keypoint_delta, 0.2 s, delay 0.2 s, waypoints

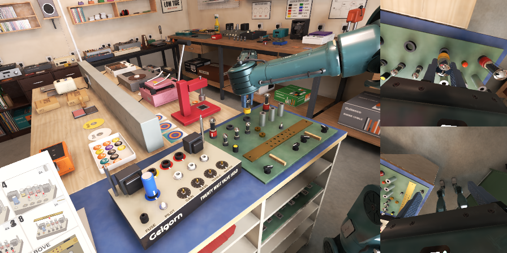R 720 218 823, 0 100 0, 98 0 -21, 110. L 216 442 888, 0 100 0, 85 0 53, 30. Base. Camera 542, -6 52 85, 99 12 0

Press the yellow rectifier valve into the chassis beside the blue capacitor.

R500500500 L481430448489501494507501505 B501500499
